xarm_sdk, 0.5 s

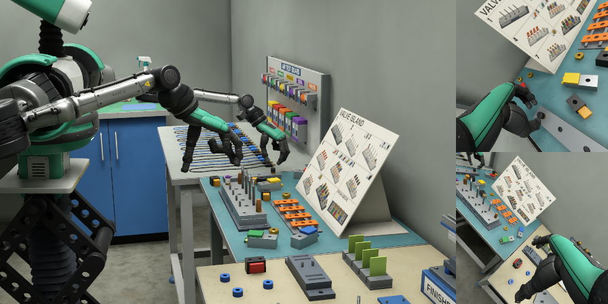R 406 -304 253, 1 -1 -100, 94 35 1, 96, tips 15 -12 123, 23 106 124, 6 106 125, -10 40 66, -21 39 60. L 650 378 67, 0 0 -100, -91 42 0, 27, tips 15 -26 124, 24 -67 125, 6 -68 125, -10 -40 66, -22 -39 59. Base. Camera 361 -1492 582, 7 97 -25, 100 -8 -2
right.set_servo_cartesian([406.5, -303.7, 252.7, 179.5, 0.6, 110.5])
right.set_gripper_position(850)
right.move_thumb(15.1, -12.3, 123.0)
right.move_index(23.2, 105.5, 124.3)
right.move_middle(6.1, 106.3, 125.3)
right.move_ring(-9.9, 40.0, 66.3)
right.move_little(-21.1, 39.0, 60.0)
left.set_servo_cartesian([650.4, 377.9, 66.6, 180.0, 0.2, -115.0])
left.set_gripper_position(235)
left.move_thumb(14.8, -25.9, 124.0)
left.move_index(24.2, -67.3, 125.0)
left.move_middle(6.4, -67.7, 125.2)
left.move_ring(-9.5, -40.4, 65.5)
left.move_little(-21.6, -39.4, 59.2)
base.move(0.0, 0.0, 0.0)

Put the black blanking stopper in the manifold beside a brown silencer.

right.set_servo_cartesian([406.8, -303.6, 252.7, 179.5, 0.6, 110.5])
right.move_thumb(14.9, -12.0, 123.1)
right.move_index(22.6, 105.6, 124.3)
right.move_middle(5.4, 106.3, 125.3)
right.move_ring(-10.0, 40.3, 66.2)
right.move_little(-21.4, 39.2, 60.2)
left.set_servo_cartesian([649.6, 378.7, 38.5, 179.4, 0.5, -115.0])
left.set_gripper_position(239)
left.move_thumb(14.6, -25.9, 123.9)
left.move_index(24.2, -67.4, 125.0)
left.move_middle(6.4, -68.0, 125.0)
left.move_ring(-9.6, -39.6, 64.8)
left.move_little(-21.5, -38.9, 58.9)
